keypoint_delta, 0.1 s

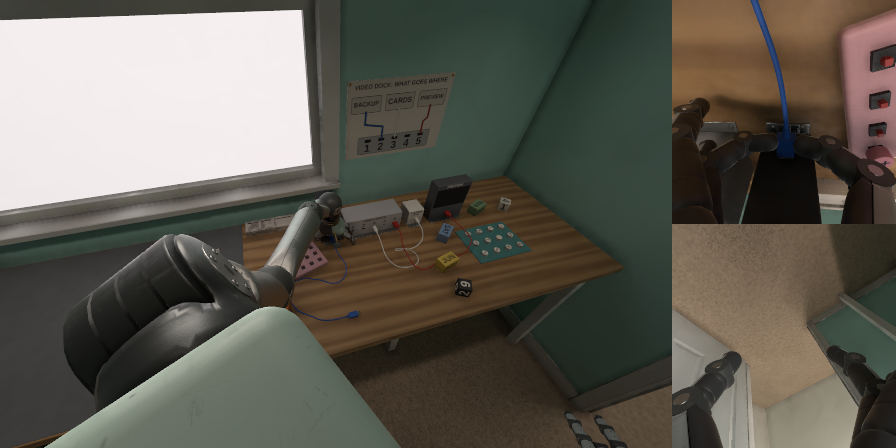R 461 655 11, 32 93 16, 16 -22 96, 85, tips 0 -52 145, 23 102 129, 0 50 147, -23 102 129. L -13 761 696, 3 97 24, -99 7 -15, 12, tips 0 18 128, 23 -77 145, 0 -13 130, -23 -77 145. Base. Head 50 44. Camera 1554, 0 70 72, 100 0 0

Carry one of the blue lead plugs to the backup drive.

R500500501499501495501499504t500500500i500500501m500499500r500499501 L500499506513500502488501498t500484490i500500500m500524484r500500500
